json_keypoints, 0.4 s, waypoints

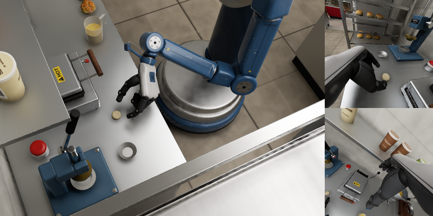R 768 84 594, 0 0 -100, 100 0 0, 136, tips 21 -15 175, 30 148 177, 6 149 178, -18 150 173, -40 147 146. L 655 291 55, 69 7 -72, 9 -100 -2, 39, tips 22 -25 177, 21 -108 178, 9 -62 105, -14 -57 94, -31 -55 85. Camera 910 888 1390, -26 -36 -90, -89 44 8
{"right": {"points": [768.7, 84.6, 713.8, 690.3, 84.4, 593.9, 846.6, 84.3, 593.6], "thumb": [21.2, -15.5, 175.3], "index": [29.9, 148.4, 177.0], "middle": [5.6, 149.2, 177.9], "ring": [-17.8, 149.7, 172.7], "little": [-39.9, 147.0, 145.9]}, "left": {"points": [572.1, 281.9, 140.9, 657.7, 261.2, 54.3, 652.6, 319.8, 55.2], "thumb": [21.6, -24.8, 176.6], "index": [21.4, -107.9, 177.9], "middle": [8.7, -61.9, 105.3], "ring": [-14.1, -57.0, 93.8], "little": [-30.7, -55.4, 84.8]}}

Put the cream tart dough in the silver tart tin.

{"right": {"points": [769.1, 84.5, 713.4, 690.7, 84.4, 593.5, 847.0, 84.3, 593.3]}, "left": {"points": [601.6, 281.5, 112.3, 687.7, 263.6, 26.3, 682.9, 317.5, 27.3], "thumb": [21.6, -27.8, 176.6], "index": [21.4, -105.1, 178.3], "middle": [8.7, -61.9, 106.3], "ring": [-13.7, -57.1, 93.5], "little": [-30.4, -55.4, 85.0]}}
